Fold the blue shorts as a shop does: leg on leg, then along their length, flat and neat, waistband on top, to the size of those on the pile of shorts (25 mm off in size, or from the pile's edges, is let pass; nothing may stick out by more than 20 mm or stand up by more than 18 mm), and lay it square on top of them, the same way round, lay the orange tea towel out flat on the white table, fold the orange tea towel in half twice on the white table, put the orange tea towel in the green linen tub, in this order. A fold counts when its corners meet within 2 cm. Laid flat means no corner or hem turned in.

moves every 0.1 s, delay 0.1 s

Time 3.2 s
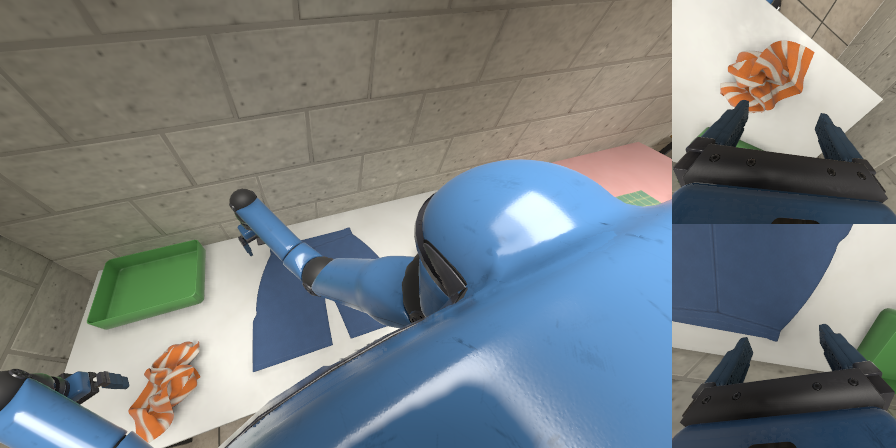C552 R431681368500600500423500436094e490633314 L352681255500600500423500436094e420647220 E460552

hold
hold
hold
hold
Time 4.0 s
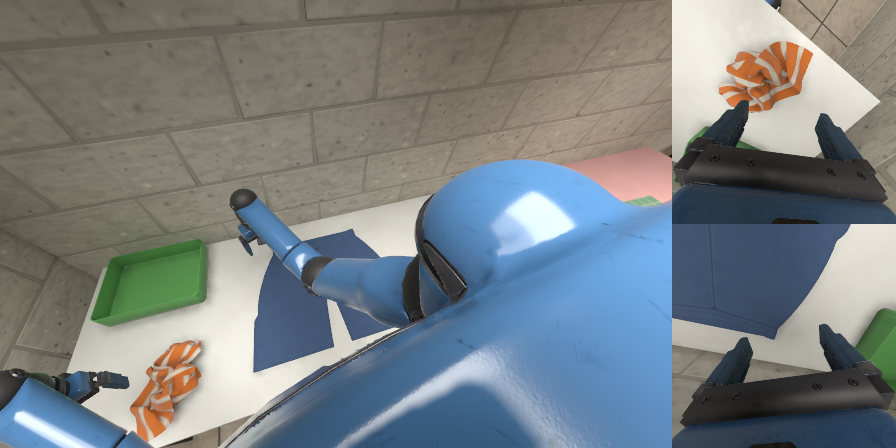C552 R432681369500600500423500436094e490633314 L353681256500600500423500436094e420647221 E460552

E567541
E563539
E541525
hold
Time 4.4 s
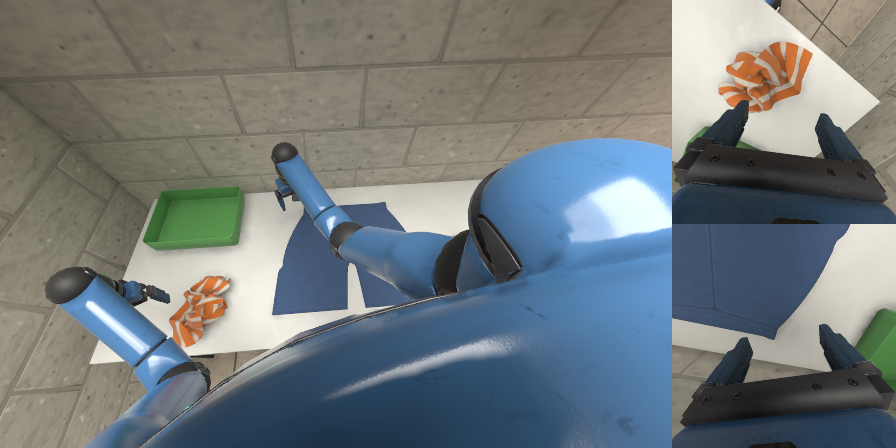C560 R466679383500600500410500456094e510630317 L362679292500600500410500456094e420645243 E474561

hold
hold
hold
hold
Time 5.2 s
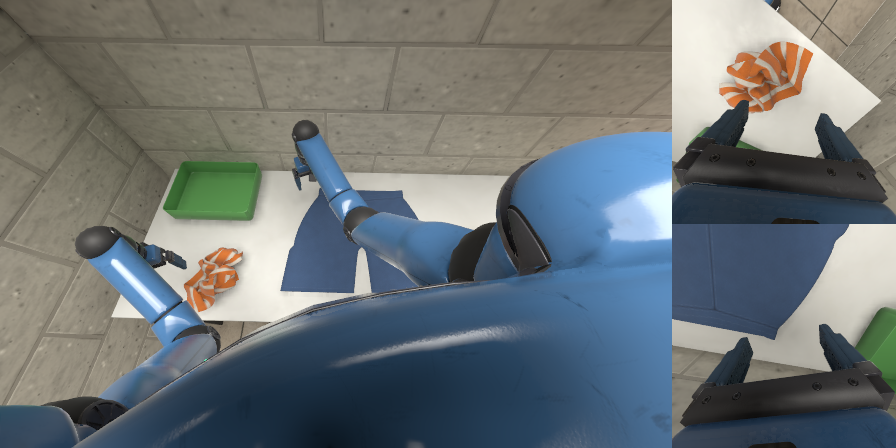C563 R477678386500600500406500465094e515630317 L368678302500600501406501465094e422645248 E478563

R501501505500517500491 L525501501502517499491
R502501506500519500500 L526501501503519499500
R502501506500519500496 L526501502504519499497
R501501506500518500500 L526501502503518499500
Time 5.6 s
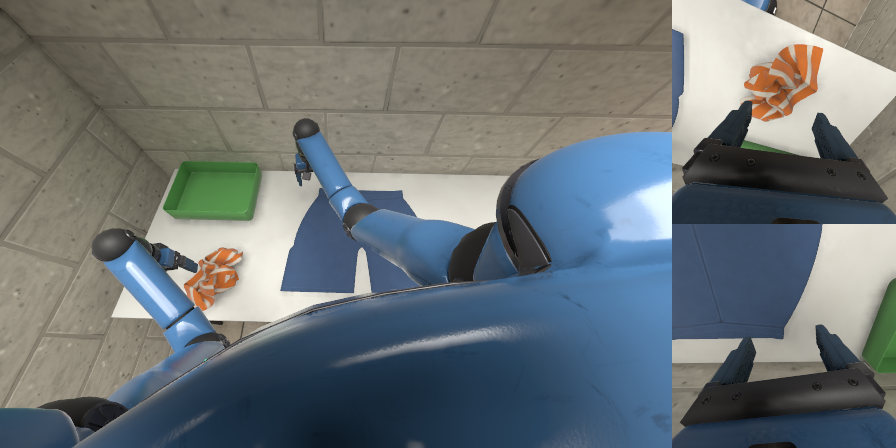C563 R477679388500600500401500490085e515628319 L378679303502600504401502490085e427647244 E478563

R501501506500518500497 L527501501503518499496
R502500506501519500500 L527501501503519499500
R502501506501519500497 L526501501503519499497
R502501506500518500500 L527501502503518499500
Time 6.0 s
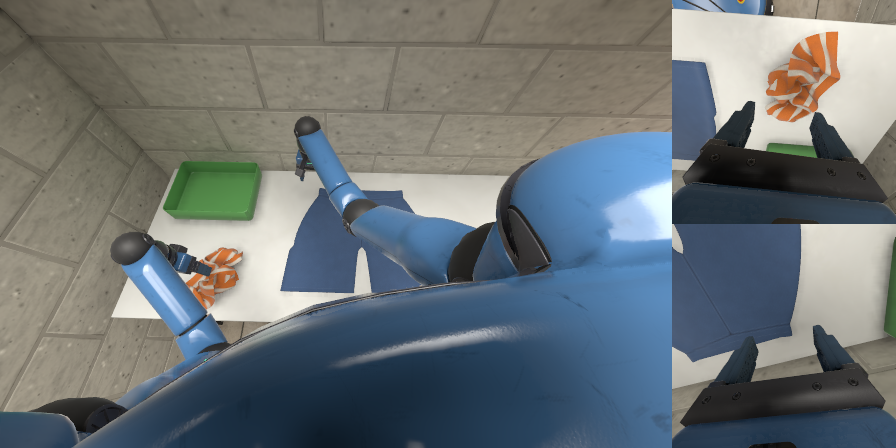C563 R478679391500600500402500519078e515627321 L390679303505600508402503519078e433648240 E478563

R502500506500518500496 L527501501503518499496
R501500506500518500500 L526501501503519499500
R501501506500518500497 L527501501503519499497
R501501506500519500500 L527501501503518499500
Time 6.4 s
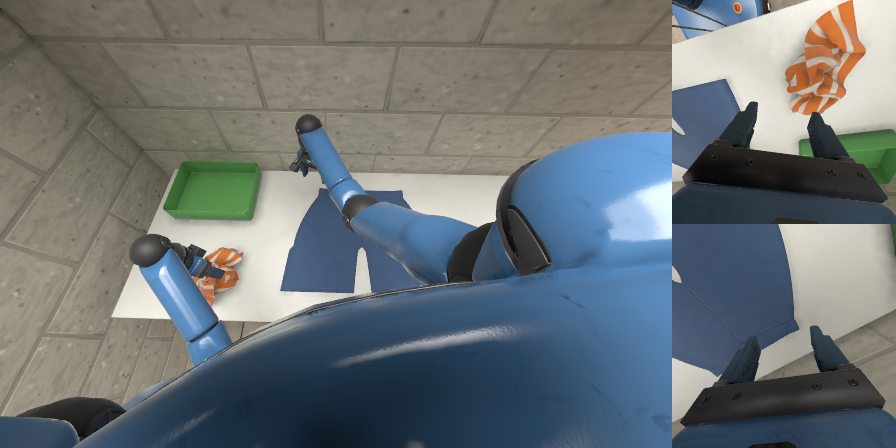C563 R478680394500600500411500546071e514625323 L401680304509599511411503546071e438649235 E478563

R501501506500519500496 L526501501503518499496
R502501506500518500500 L526501502503518499500
R502501506500518500497 L527501501503518499497
R501501506501518500500 L527500501503519499500
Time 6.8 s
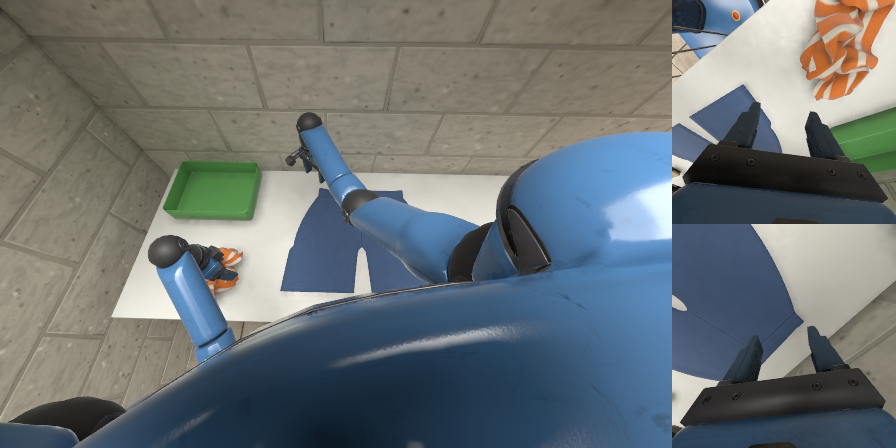C563 R479680397500600499428501569064e514622326 L413680305513598512428501569064e441650231 E478563

R501500506501519500496 L527501501503519499496
R502500506500519500500 L526501501504518499500
R502501506500518500497 L526500501503518498497
R502501506500518500500 L527500500503519498500
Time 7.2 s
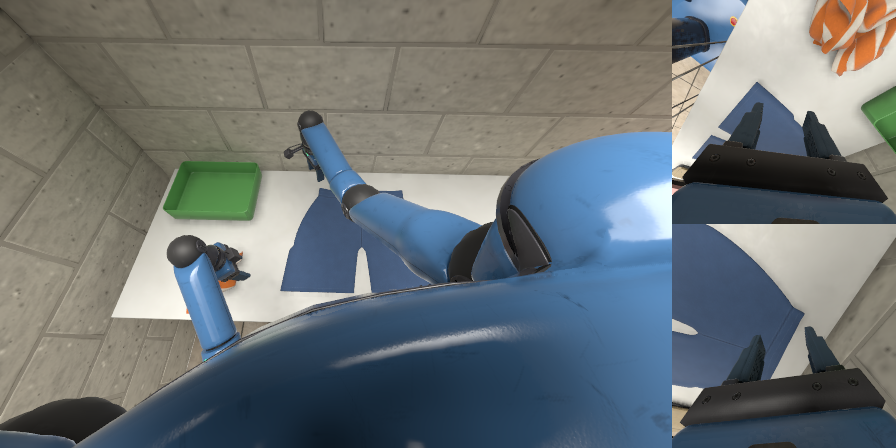C563 R479681400500600500451500587057e514620328 L425681305517598513451497587057e443650228 E478563

R501501506500518500496 L527501501503519499496
R501501506500518500500 L527501501503518499500
R501501506501518500500 L526501500503518499500
R501500505501517500500 L524501500503517499500
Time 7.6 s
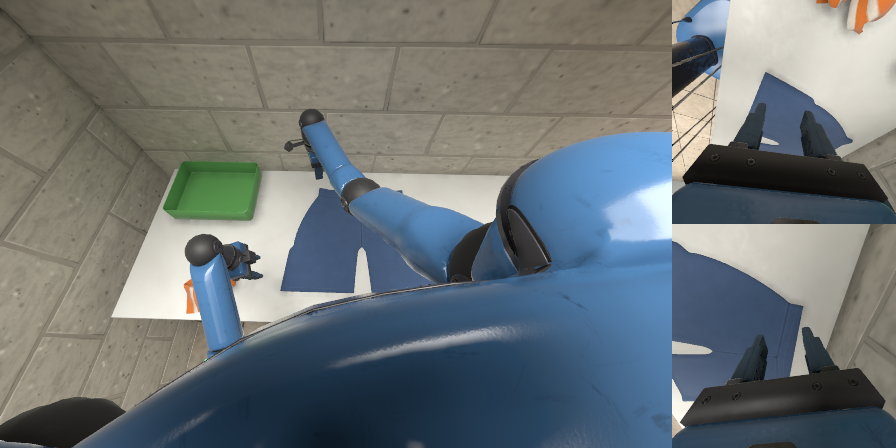C563 R480682402500600499477501597050e514617330 L437681305522597511477494597050e443650226 E478563

R502500504500515500496 L522501500503515499496
R501500504500512500500 L517500500502512499500
R501500503500509500500 L512500500501509499500
L507500500
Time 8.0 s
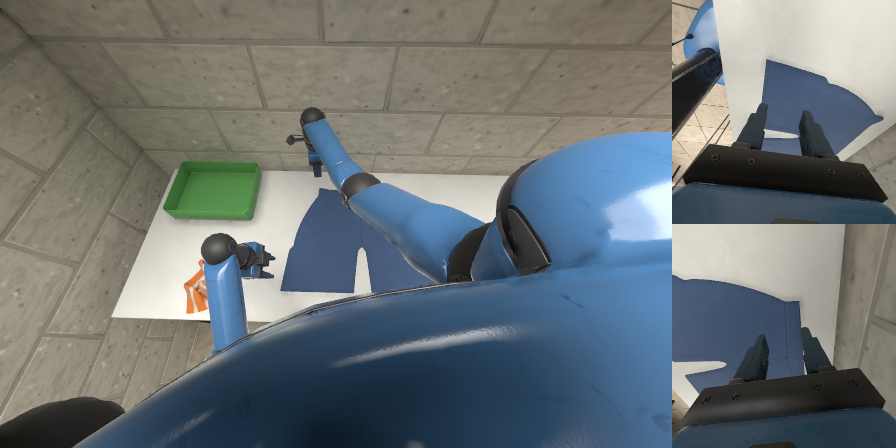C563 R481682404500600500500500600046e513615332 L447682306525596509500490600046e443650225 E478563

R500500500
R500500500500500500500
hold
hold
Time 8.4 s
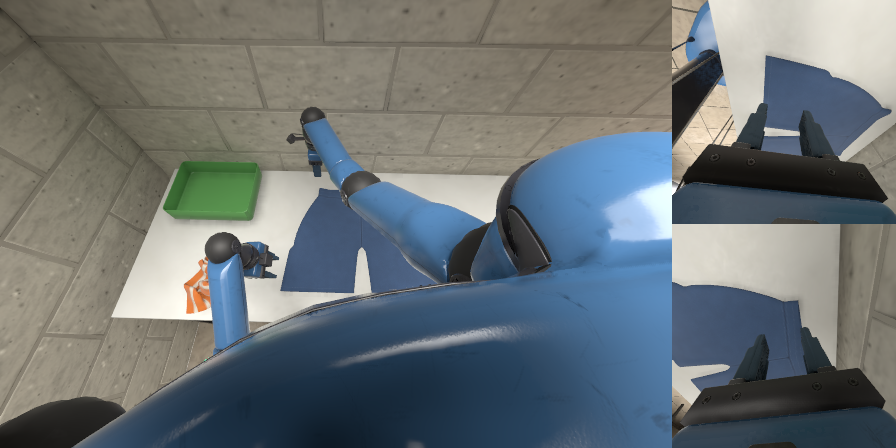C563 R481682405500600500504500600046e513615333 L449682306526596509504490599046e443650225 E478563

hold
R500501499 L500501500
R500506499e501508499 L500506500e500506500
R500512500e500514499 L500512500e500513500
R500518500e500519500 L500518500e500519500
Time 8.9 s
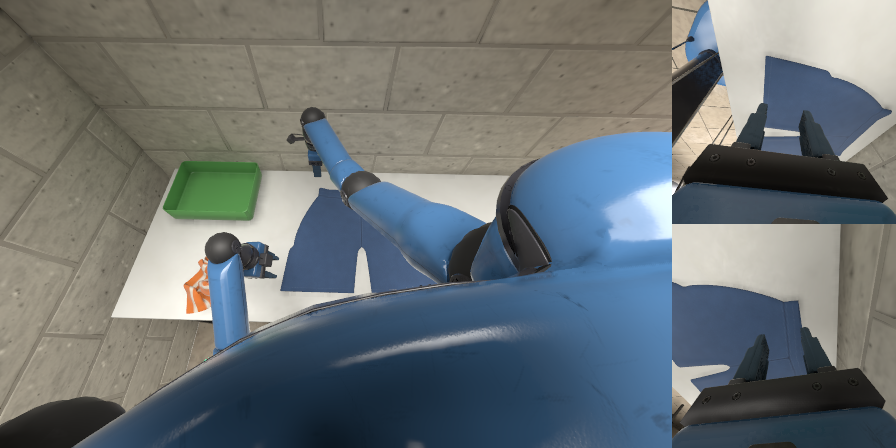C563 R481682405500600500504500600046e513615333 L449682306526596509504490599046e443650225 E478563

R500522501e500520500 L500522500e500520499
R500526500e500521500 L500525500e500521498
R500524500e500521500 L500524500e500521498
R500521500e500521500 L500521500e500521499
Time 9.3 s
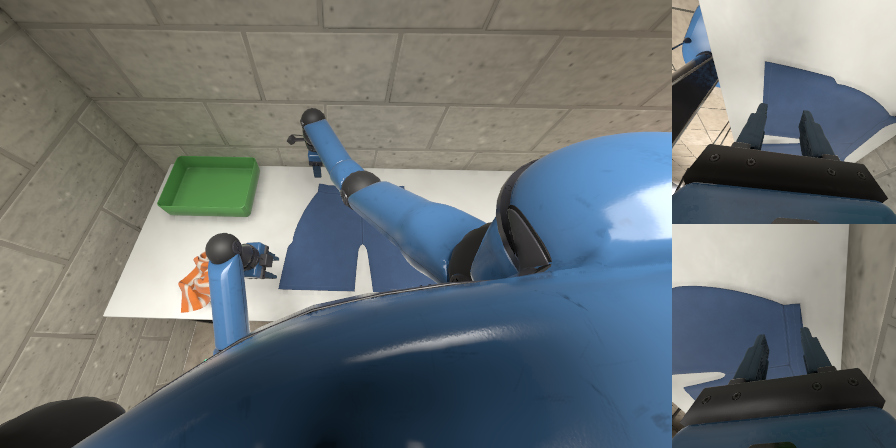C563 R481683405500600500504500600046e513614333 L449683305526596509504490599046e443650225 E478563

R500519500e500521500 L500520500e500521500
R500521500e500521500 L500521500e500521499
R500521500e500522499 L500521500e500521499
R500520500e501522499 L500520500e500521500
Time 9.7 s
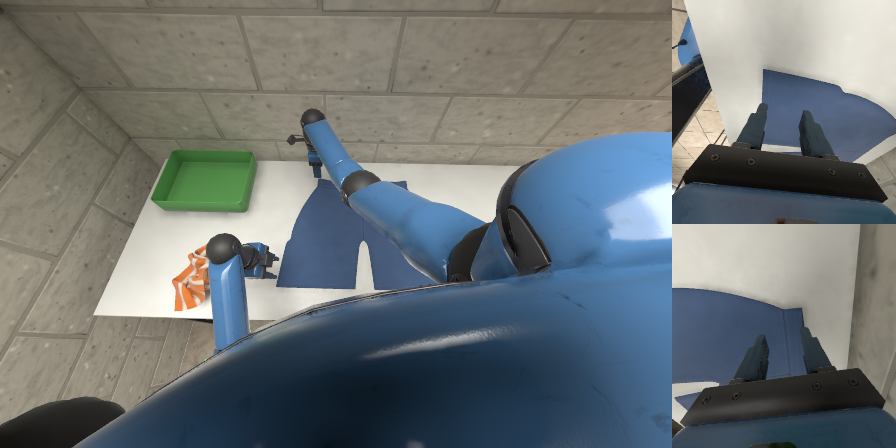C563 R481684405500600500504500600046e513614333 L448683306526596509504490599046e443650225 E478563

R500521499e501522499 L500520500e500521500
R500521499e500521499 L500520500e500520499
R500520500e500520500 L500520499e500520499
R500519500e500521500 L500520499e500520499
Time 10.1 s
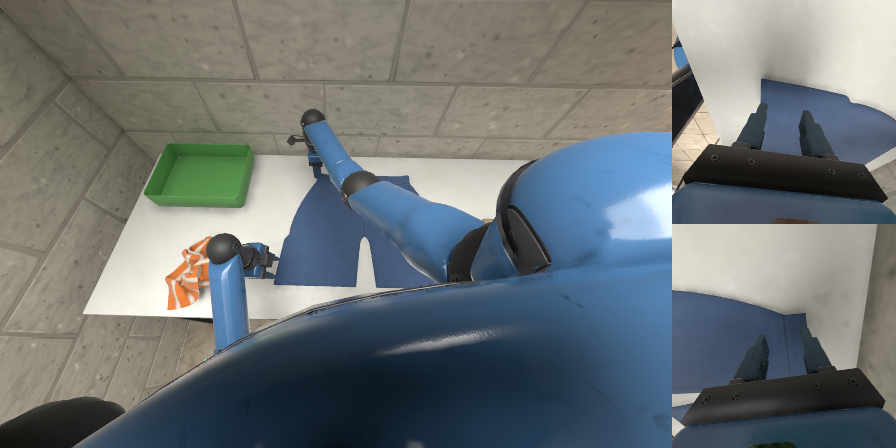C563 R481684405500600500504500600046e513615333 L448683306526596509504490599046e443650225 E478563

R500518500e501522499 L500518500e500520500
R500514500e501522499 L500514500e500520502
R500508500e501515499 L500508500e500514502
R500502500
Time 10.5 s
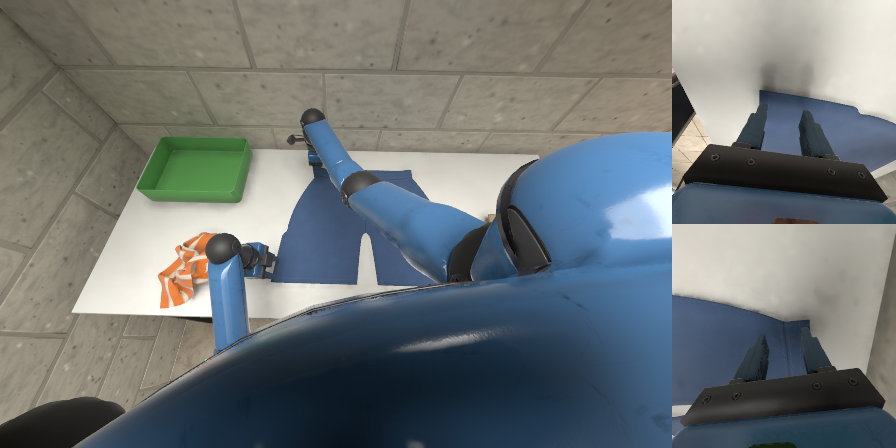C563 R481682405500600500504500600046e513615332 L448682305526596509504490599046e443650225 E478563

hold
hold
hold
hold
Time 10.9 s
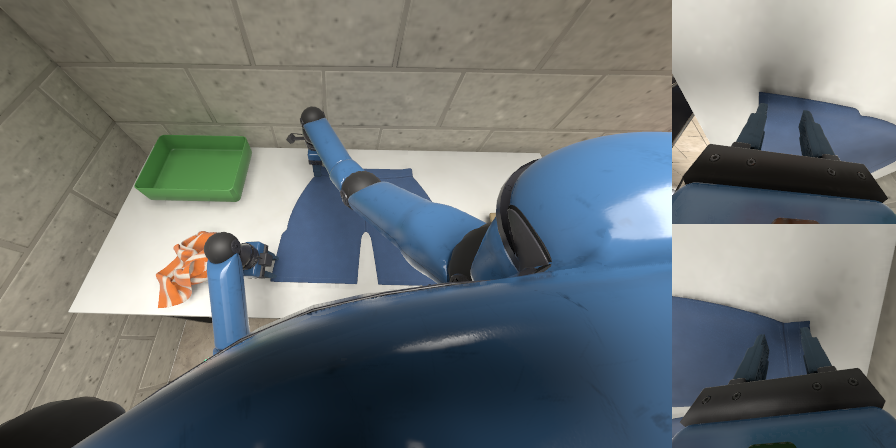C563 R481682405500600500504500600046e513615333 L448681306526596509504490599046e443650225 E478563

R500501501500502500500 L500501500
R500503502500505500500 L501503500498501500500
R500504502500507501500 L501504499496501500500
R499505502501508501500 L500504500496500500500
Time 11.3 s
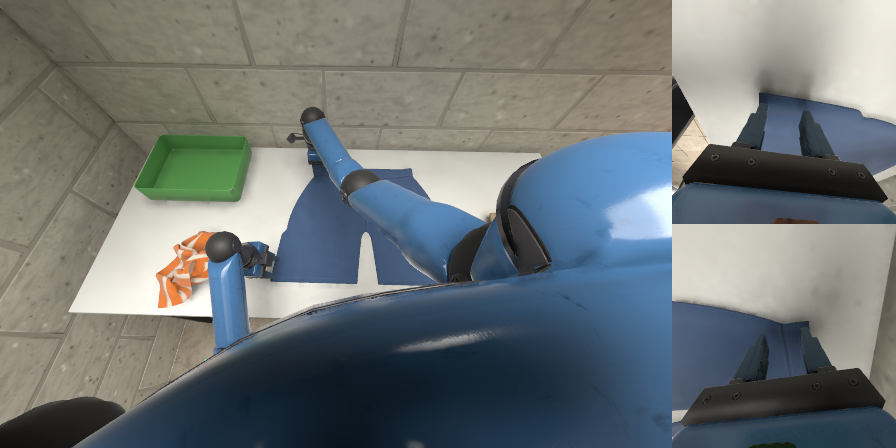C563 R481683405500600500509500600046e513614333 L449682305527596506505492600046e443650226 E478563

R500505501500508500500 L500505500496500501500
R500505501500507500500 L500505499496500501500
R500505501500506500500 L500505499497500500500
R500505501500505500500 L500506499498500500500
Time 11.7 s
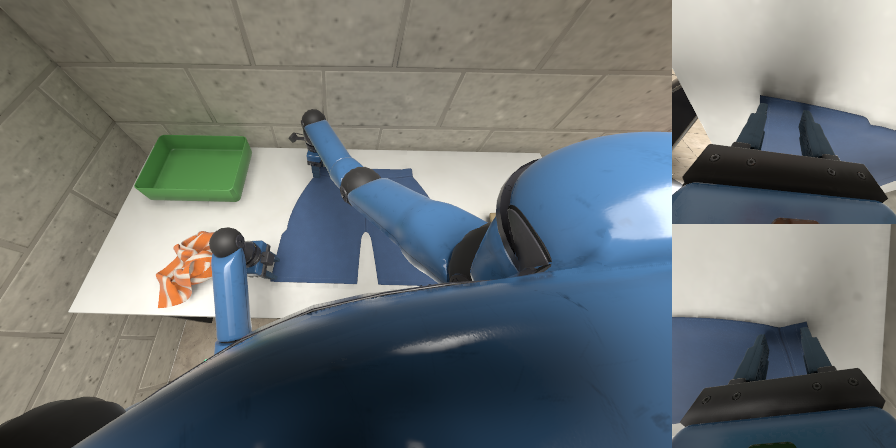C563 R481685406500600500520500598046e513613334 L449685305526597500505498600046e443650228 E478563

R500505501 L500505500499500500500
R500506500 L500505500
R500506499 L500505500
R500505499 L500506500
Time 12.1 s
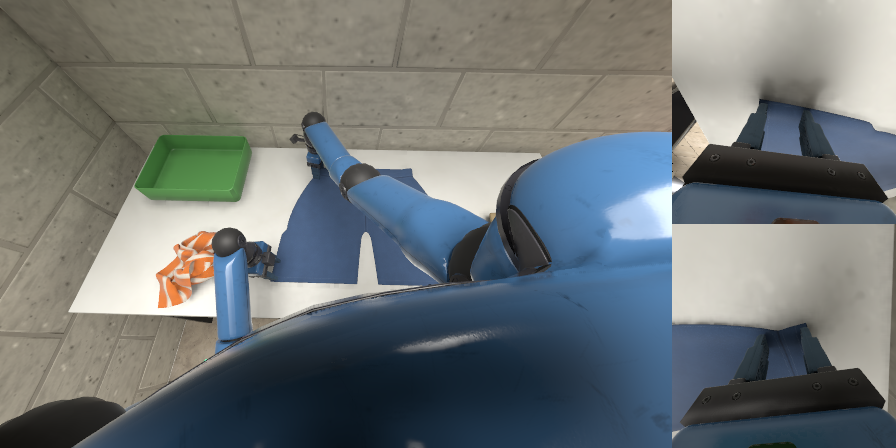C563 R481688406500600500524500597046e513611335 L449687305526597499505500600046e443650229 E478563

R500505500 L500506500
R500505500 L500505500
R500505500 L500505499
R500506500 L500505499
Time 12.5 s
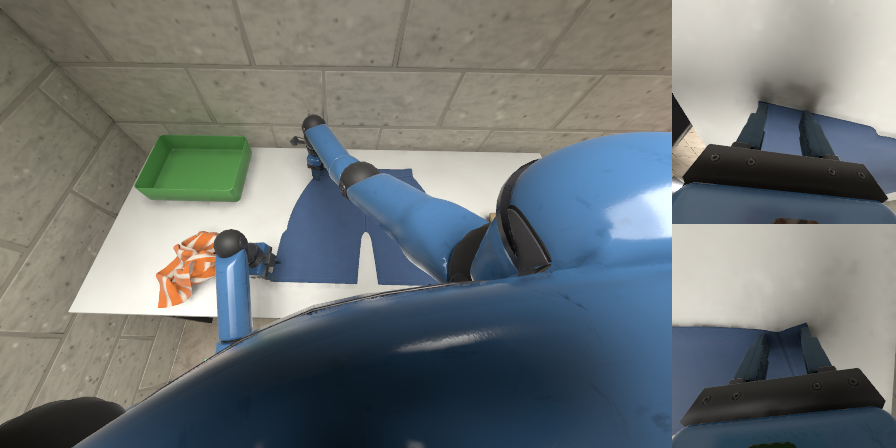C563 R481690406500600500524500597046e512610336 L449689305526597499505500600046e443650228 E478563

R500500500 L500500500
hold
hold
hold
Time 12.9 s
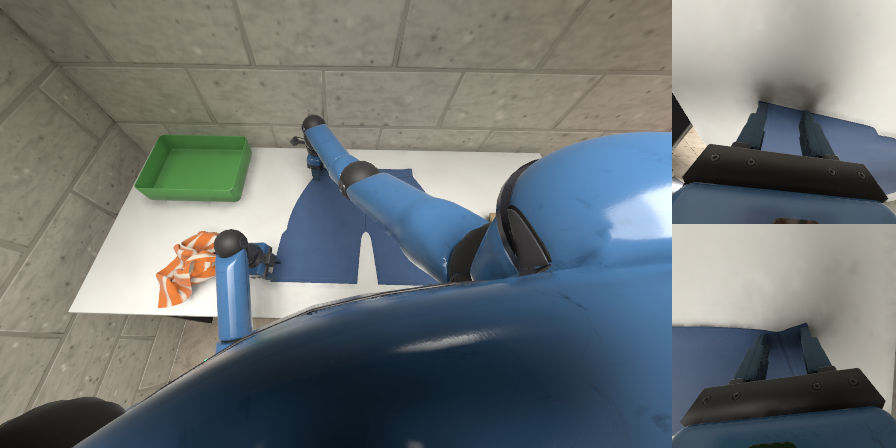C563 R481690406500600500524500597046e512610336 L449689305526597499505500600046e443650228 E478563

R500500499
hold
L499500499
R499502500 L499501499
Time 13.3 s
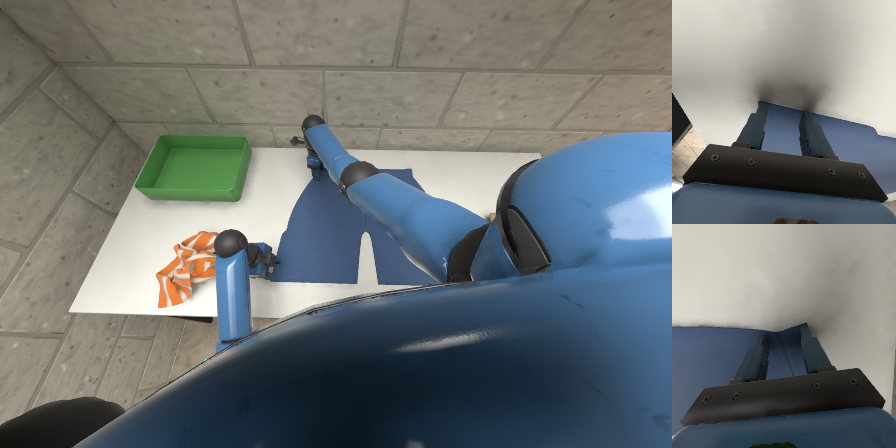C563 R480690406500600500524500597046e512610336 L449689305526597499505500600046e443650229 E478563

L500503500
R500502499 L500504500
R500503499 L500505500
R500503500 L500504500
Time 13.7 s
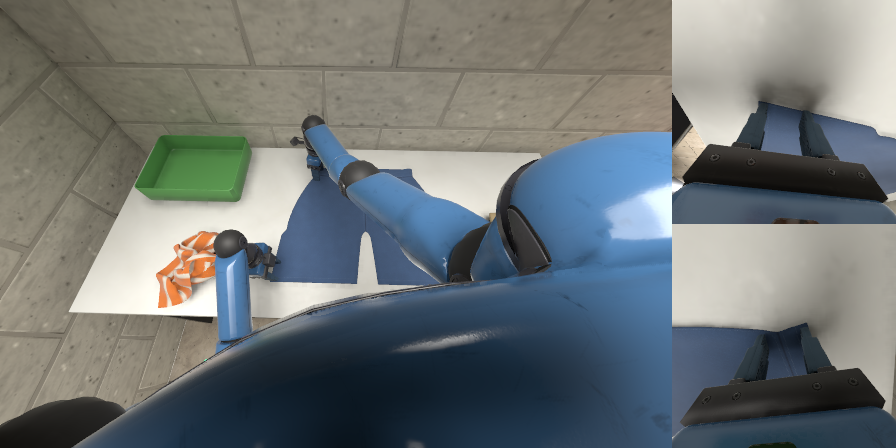C563 R480690407500600500524500597046e512610336 L448689305526597499505500600046e443650229 E478563

R500504499500500500492 L500504500500500500492
R499504498 L500503502
R499504496499500500490 L500503503500500500490
R499504495 L500504504
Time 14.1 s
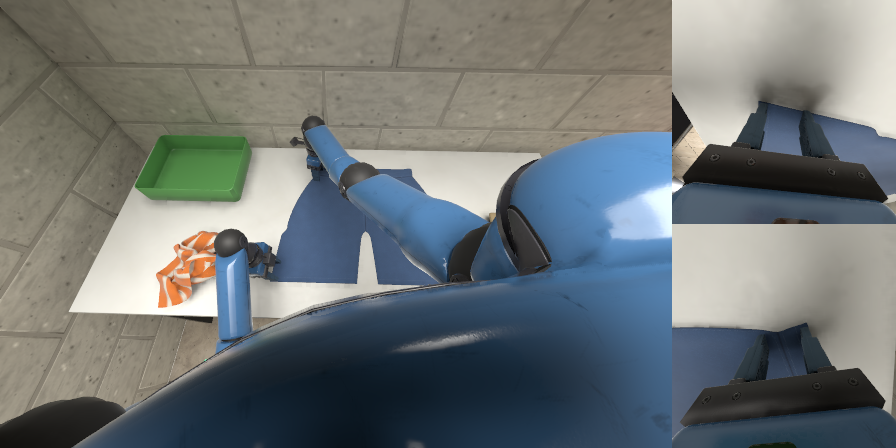C563 R480690406500600501524499597046e512610336 L448689306525597498505500600041e443650229 E478563

R499504495 L501503505501500500490
R499504496499500500490 L501503505501500499490
R499504495499500500490 L500503505501500499490
R499504495499500500490 L500503505
